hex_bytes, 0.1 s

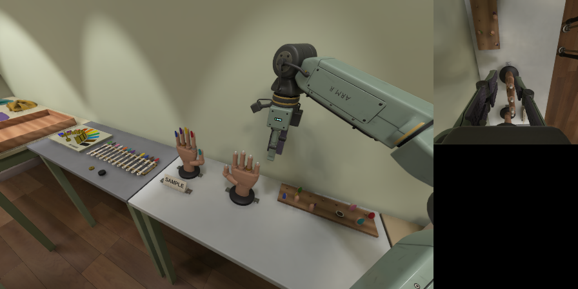R 172 291 415, 0 100 0, -51 0 -86, 33. Base. Camera 1318, 0 54 84, 100 0 0

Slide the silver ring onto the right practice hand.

9187B98678007F97E4B99800800800
